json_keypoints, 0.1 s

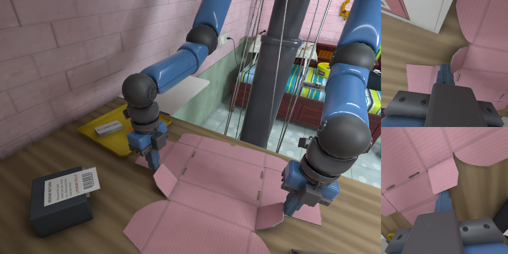R 617 -259 857, 0 10 -99, 96 -26 -3, 0. L 618 99 858, 0 -11 -99, 0 -99 11, 0. Base. Camera 992 -30 1300, -77 -26 -58, -35 93 5
{"right": {"points": [617.2, -271.3, 976.8, 607.5, -256.3, 857.7, 626.8, -261.6, 857.2]}, "left": {"points": [617.8, 111.5, 977.4, 617.6, 88.9, 859.2, 617.6, 108.7, 857.1]}, "base": [0.0, 0.0, 0.000]}

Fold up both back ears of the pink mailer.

{"right": {"points": [617.0, -270.7, 981.9, 607.0, -246.2, 864.4, 626.3, -251.4, 863.4]}, "left": {"points": [618.7, 110.9, 982.4, 617.7, 78.3, 866.5, 617.7, 98.4, 862.7]}}
